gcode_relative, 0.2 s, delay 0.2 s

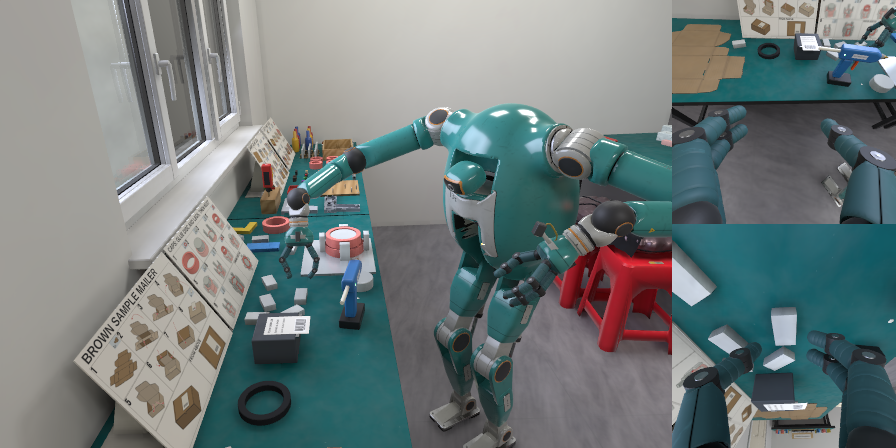R 595 -236 77, 21 34 -92, -86 52 -1, 50, tips 0 -34 146, 12 34 146, -12 33 147. L 392 370 268, 64 -45 -62, -57 -82 0, 83, tips 0 50 146, 12 -49 147, -12 -50 147. Base. Camera 1092 906 761, -45 -81 -39, -86 50 -4

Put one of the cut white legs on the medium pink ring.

T1 G91 G1 X1.3 Y0.4 Z-20.9
T2 G91 G1 X0.0 Y0.0 Z0.0 A0.0 B0.0 C0.0 S83.0
